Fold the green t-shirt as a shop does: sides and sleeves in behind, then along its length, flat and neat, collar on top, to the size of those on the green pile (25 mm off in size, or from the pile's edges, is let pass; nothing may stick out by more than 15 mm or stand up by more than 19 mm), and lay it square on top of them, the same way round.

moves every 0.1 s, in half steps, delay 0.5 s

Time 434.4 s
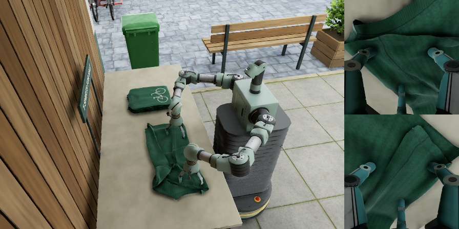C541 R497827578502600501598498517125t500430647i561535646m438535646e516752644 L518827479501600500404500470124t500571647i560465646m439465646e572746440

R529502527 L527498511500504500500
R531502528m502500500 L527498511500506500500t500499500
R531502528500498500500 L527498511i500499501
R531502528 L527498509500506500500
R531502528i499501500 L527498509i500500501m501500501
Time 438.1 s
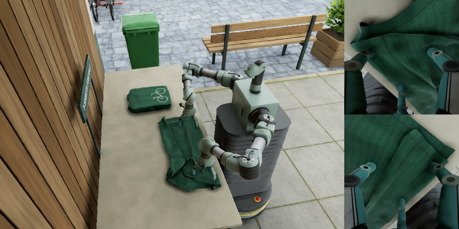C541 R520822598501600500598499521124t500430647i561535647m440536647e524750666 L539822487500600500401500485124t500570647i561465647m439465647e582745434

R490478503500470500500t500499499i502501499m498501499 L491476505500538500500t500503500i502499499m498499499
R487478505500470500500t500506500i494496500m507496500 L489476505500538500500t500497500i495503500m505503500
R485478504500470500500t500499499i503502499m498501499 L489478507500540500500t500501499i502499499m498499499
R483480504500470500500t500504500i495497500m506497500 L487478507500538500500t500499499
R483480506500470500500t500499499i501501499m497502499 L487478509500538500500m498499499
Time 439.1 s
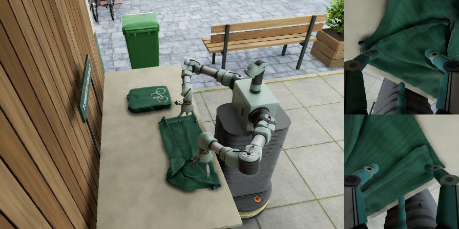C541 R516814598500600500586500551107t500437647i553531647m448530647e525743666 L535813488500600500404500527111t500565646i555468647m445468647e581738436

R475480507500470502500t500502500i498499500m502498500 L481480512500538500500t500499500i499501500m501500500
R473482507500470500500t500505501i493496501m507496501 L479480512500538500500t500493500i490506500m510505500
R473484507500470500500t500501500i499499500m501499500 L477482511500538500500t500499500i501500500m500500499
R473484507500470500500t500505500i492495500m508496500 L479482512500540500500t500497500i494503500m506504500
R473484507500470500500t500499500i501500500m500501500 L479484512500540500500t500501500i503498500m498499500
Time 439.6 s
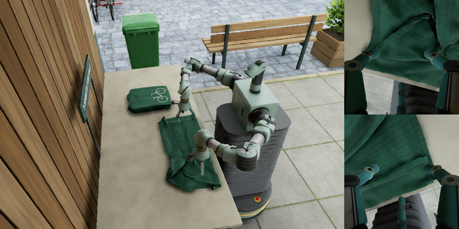C541 R511810599500600500574499568107t500438646i553531646m447531646e526739667 L531809489500600500414500551109t500563646i554469646m446469647e578735438

R473484509500470500500t500501500m499501500 L479484512500538502500
R473486509500470500500t500501500i502501500m498501500 L476484513500538502500t500499500i502499500m498499500
R473486507500470500500 L476486513500538500500t500499500
R471488507500470500500i499500500m501499500 L476486513500540500500t500498500i499501500m502501500
R473488507500470500500t500505500i494497500m507496500 L477488511500538500500t500494500i493504500m507504500
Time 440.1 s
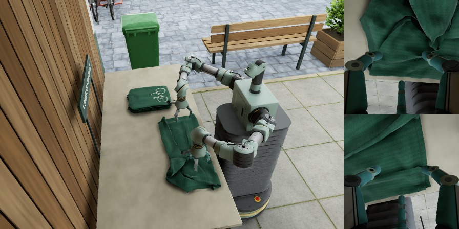C541 R506807600500600500558500581095t500443646i547527647m452527647e526737666 L527806491500600500431500572095t500557647i547473647m452472647e574732441

R473490507500470502500t500501500i499500500m501500500 L479488512500538500500t500499500i499500500m501500500
R475490507500470502500t500507500i492496500m507496500 L479490512500538500500t500493500i491505500m508505500
R475492507500470500500t500498500i500500499m499500500 L481490512500540500500t500503500i500500499m500500499
R475492505500470500500t500503500i494496499m506496499 L481492512500540502500t500498500i494503500m505503500
R475494505500470500500t500503500i494496499m506496499 L481494512500540502500t500497500i495503500m505503500
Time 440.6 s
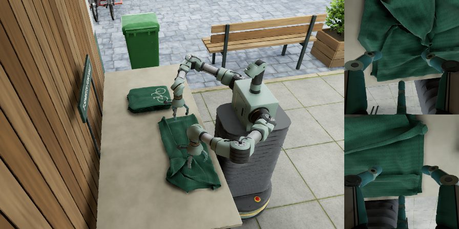C541 R500805602500600500540499592097t500444646i549528647m451528647e527735666 L522804494500600500452500588096t500556647i549472647m452472647e571729444

R477494505500470500500t500504500i497498500m504498500 L481496512500538500500t500496500i497502500m503502500e479490522
R479496504500470500500t500501500i501501500m498501500 L481496510500538500500t500498500i502499500m499499500
R479496504500470500500t500499500i504503501m495503501 L483496510500540500500t500501500i504498500m496498500
R481496504500468500500t500500501i503502500m497502500 L483496510500540500500t500500499i503498500m497498500
R481496504500468500500t500501500 L483498510500542500500t500499500
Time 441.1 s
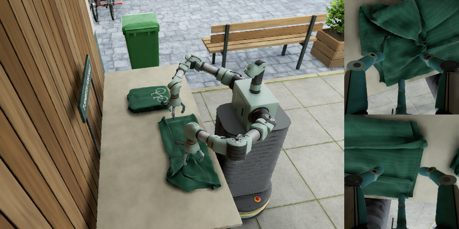C541 R494804603500600500521500598084t500448647i542525646m458524646e526733665 L518802496500600500477500597084t500553647i542476647m458475647e567728448

R481498504500466502500i498499500m502499500 L483498510500542500500i498501500m502501500
R479498504500466502500t500505499i493496499m507496499 L483498510500542502500t500495500i493504499m507504499
R479498504500466500500t500501500i499499500m501499500 L483498510500542502500t500499500i499501500m501501500
R481498504500468500500t500501500i500500501m500500501 L483498510500542500500t500499500m499500500
R481498504500468500500t500501500i501500500m499500500 L483498510500542500500t500499500i501500500m499500500
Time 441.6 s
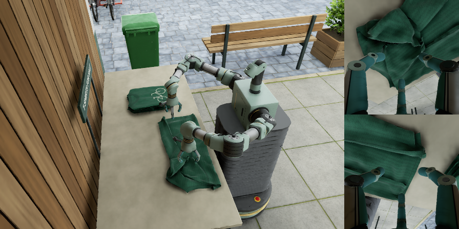C541 R490804604500600500500500600084t500450647i543525647m457525647e526732663 L513802498500600500504500600083t500550646i543475647m457475647e564726451

R481498504500466500500 L483498510500540500500
R481498504500466500500i499499500m502499500 L483498510500540500500i498501500m502501500
R482498502500466500500t500506499i493496499m508496499 L483498510500542500500t500494499i492504499m508504499
R482498502500468500500t500501500i499499500m501499500 L483498510500542500500t500499500i499500500m501500500
R481500504500468500500t500507500i491495499m509495499 L483498510500542500500t500493499i492505499m508505499
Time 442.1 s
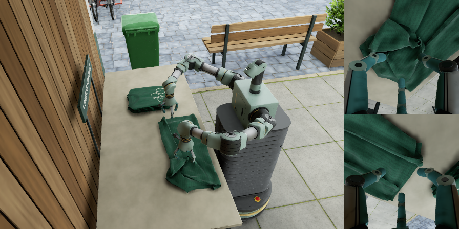C541 R486804605500600500477500597078t500453647i541524647m459524647e525732662 L510802500500600500532500595078t500547647i541477647m459477646e561726454

R481500504500466500500t500501501i500500501m499500501 L483498510500542500500t500499501i501500501m499500501
R481500504500466500500 L483498510500542502500
R482500502500466502500t500499500i502501500m498501500 L483500510500540502500t500501501i502499501m498499501
R482500502500468502500i501500500 L483500510500540502500
R484500502500468500500t500502500i498499500m502499500 L483500510500542500500t500498499i498501499m502501499
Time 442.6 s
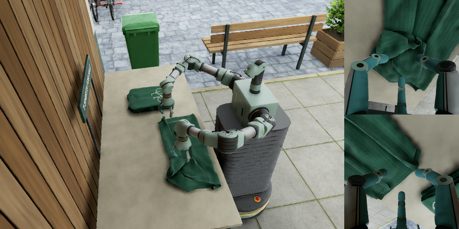C541 R481804605500600500456500590069t500457646i537521646m464521646e524732660 L506802502500600500557500582069t500543646i536479646m464479646e558726457

R484500502500466500500t500505499i493496499m507497499 L483498510500542500500t500494499i493504499m507504499
R482500502500466500500t500501500i499500500m501500500 L483498510500542500500t500499500i498501500m502501500
R482502502500466500500t500501500i499500500m501500500 L483500512500542500500t500494499i492504499m508504499
R482502502500468500500i499500500m500499500 L483500512500542500500t500499500i500499500m500499500
R484502502500468500500t500504499i494497499m506497499 L483502510500542500500
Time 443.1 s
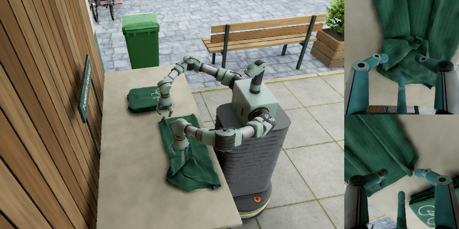C541 R477804606500600500437500577066t500459647i536520646m464520646e523732658 L502803504500600500578500563067t500542647i536479647m464479647e556726460

R484502502500466500500t500501500i500499500m500500501 L483502510500542500500t500500501i502499501m498499501
R484502502500466500500t500506499i493496499m507496499 L483502510500542500500
R484504502500466500500t500499501i501500501m499500501 L483502510500540500500i499501500m501501500
R482504502500466502500t500504499i494497499m506496498 L483502512500540500500t500495499i493504498m507504498
R482504502500466502500t500499501i501501501m499500501 L483502512500542502500t500499500i499501500m501501500
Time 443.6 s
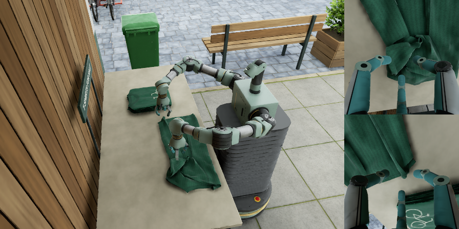C541 R473805606500600500421500561060t500461646i532519646m468519646e522733656 L498803506500600500592500538055t500536646i530482646m470482646e553726464

R482504502500468500500t500503499i496498499m504498499 L483502512500542502500t500494499i494504499m506504499
R486504502500470500500t500500501i503501501m498502501 L485502510500538502500t500501500i501499501m499499501
R492502501 L491500507500526500500t500501500
hold
Ri501501500 L500498500
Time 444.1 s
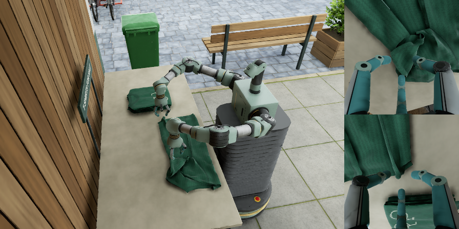C541 R470806607500600500409500541049t500465646i527516646m473515646e521733654 L494804508501600500599499511050t500534646i529483646m471483646e550727468

R502498500m499500500 Li501500500m499500500
hold
hold
hold
hold
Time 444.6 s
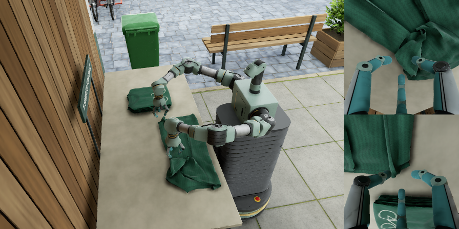C541 R467807607500600500404500527051t500466647i529516647m472517647e520734652 L491805510500600500600500491051t500534646i529483647m471483647e548728470

hold
L502498498
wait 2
R504502500500498500500t500501500 L500504498500498500500
R506508503500496500500i499500500m501500500 L498510500500494498500
R509514505500494502500t500505499i495497499m505497499 L496516500500492496500
R511518505500494502500t500502500i498499500m502499500 L494520499500488496500
R511522507500494502500t500505499i494497499m506497499 L492524497500486496500
R513524508500494502500t500501500i499500500m501500500 L492528497501486494500
R513526508500492502500t500504499i496497499m505497499 L492530495501484494500
R515528508500492502500t500501501i500500501m500500501 L492532495501482494500
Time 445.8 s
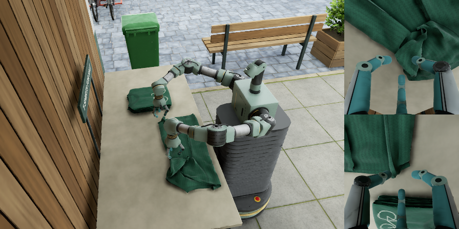C541 R467808607500600500403500525051t500467647i529517646m471517647e520735652 L491806509501600500600499493052t500534646i529483647m471483647e547729471

R513530508502492502500t500503499i496497499m504497499 L491534495501482494500
R515532510502492502500t500501501i500500501m500500501 L490536497501482494500
R515532510502490502500t500504499i496497499m505497499 L490534497501482494500
R515532510500490502500t500501501i500500501m500500501 L490534497501482494500
R515530508500490502500t500503499i496498499m504497499 L491532495501482494500
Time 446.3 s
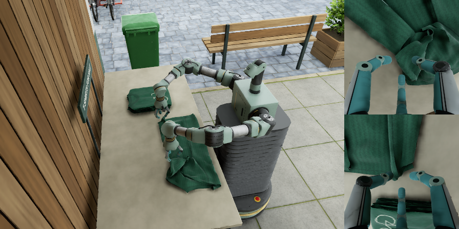C541 R469813609499600500402499521039t500472646i524514646m477514646e521737655 L489811509505600501600495502052t500534646i529483647m471483647e545733473

R513528508500492502500t500499500i500501500m499500500 L492532497501482494500
R513526508500494500500t500500501m499500500 L492528497501484494500
R511522507500494500500t500499501i501500501m499501501 L494526497501486494500
R511520505500494502500t500503499i496497499m505498499 L494522497500488496500
R509516505500494502500t500501499i501500500m500501500 L496518498500490496500
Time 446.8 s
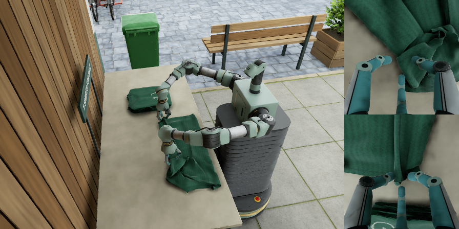C541 R471820610497600500401497515033t500475646i521512646m479512646e521740657 L487818508509600502599491514052t500534646i529483647m471483647e542738475

R508510503t500501500i501500500m499500500 L498512498500492498500
Rt500499501i502501501
R504500500
Li499500500
Rt500504499i496498499m505498499 Lt500495499i493504498m507504498
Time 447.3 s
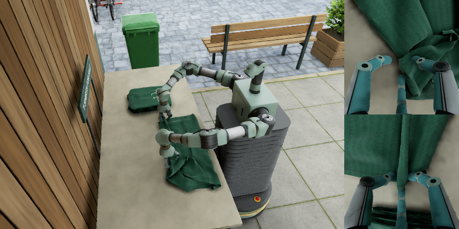C541 R473825612497600500401497510030t500476646i520511646m481511646e522743660 L485824508513599503596487524052t500534646i529483647m471483647e540744479

Rt500502500i499499500m501500500 Lt500490497i486508495m514508495
Rt500504498i495497498m505498498 L504498500t500486496i483510493m517510493
Rt500501501i499499501m500500501 Lt500487496i485509494m515509494
Rt500503499i496498499m503498499 Lt500493498i493504498m507504498
Rt500507497i492495496m508495496 L504496498t500498501i500500502m500500502
Rt500501500i498499500m501499500 Lt500501502i503498503m497498503
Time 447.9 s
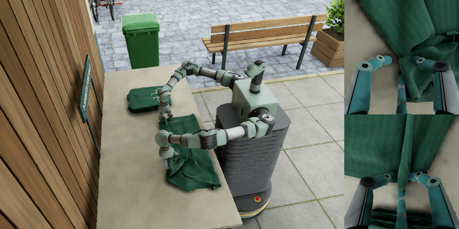C541 R473826612496600500400496509031t500476647i520512646m480511646e522744661 L484826508514599504595486527049t500533646i528484646m472484646e539745480

Rt500503499i496497498m504498498 L506496499t500503502i505497503m495497503
Rt500506498i493496497m507496497 Lt500506503i508495504m492495504
Rt500508497i491495496m509495496 Lt500508503i510494504m490494504
Rt500504499i495497498m505497498 Li509495503m492495503
Rt500500501i500500501m500500501 Lt500504501
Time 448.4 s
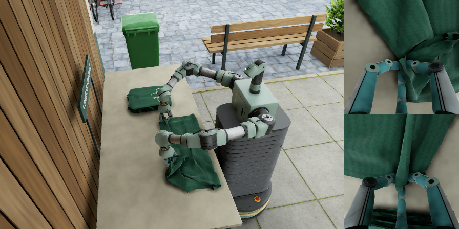C541 R474827612496600500400496509020t500482645i515509645m485509645e522744661 L485826508513599504595486527014t500519642i511494641m489494641e539745480

Rt500499501m499501501 L504498500t500500501i501500500m500500501
R500496500t500498501i502501502m498501502 Lt500499500i499501500m501501500
Rt500496502i504503503m495503503 Lt500495498i494504498m506503498
Rt500495502i506504503m494503503 Lt500491497i489506496m510506496
Rm495503502 Lt500494498i492504497m507504497
